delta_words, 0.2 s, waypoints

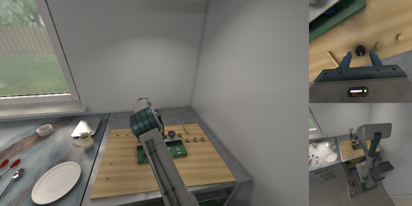R -73 588 660, 0 100 0, -98 0 19, 56. Base. Camera 1539, 0 48 88, 100 0 0

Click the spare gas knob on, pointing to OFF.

R right 1 down 18 away 1 B500500500
